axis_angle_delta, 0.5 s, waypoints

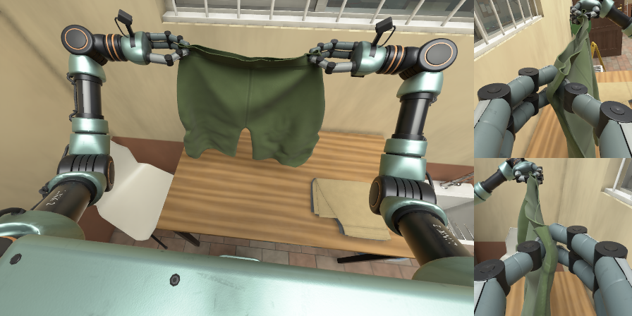R 610 -145 611, 18 98 -9, 97 -17 17, 0, tips 0 -8 146, 12 3 148, -12 4 147. L 613 204 611, 25 -96 -9, -94 -22 -26, 0, tips 0 7 146, 12 -4 147, -12 -3 147. Base. Camera 127 8 831, 56 6 -83, 10 -99 0

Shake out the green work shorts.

right position: -0.3 -0.1 0.1; rotation: -0.95 0.29 0.06 0.1; thumb: 0.0 2.5 -1.5; index: 0.0 -2.1 -1.1; middle: 0.0 -1.9 -1.0
left position: -0.3 0.0 0.1; thumb: 0.0 -2.5 -1.5; index: 0.0 2.0 -1.1; middle: 0.0 2.0 -1.1
base: 3.2 0.5 0.0
